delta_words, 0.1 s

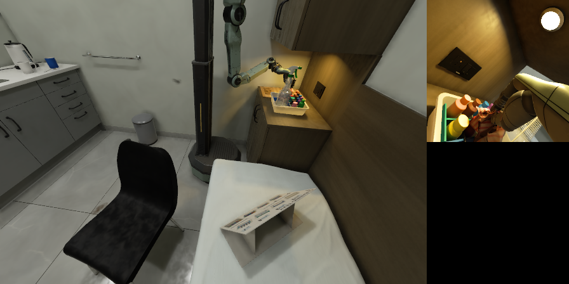R 623 402 1242, 24 82 -51, 57 -55 -61, 0, tips 16 41 149, 27 57 149, 5 61 151, -16 59 146. Base. Camera 1375, 2 62 78, 100 -3 0

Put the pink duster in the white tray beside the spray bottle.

R left 7 down 23 away 2 tipaway 1 tipleft 1t507532488i498485493m501489494r500500500 B500500500
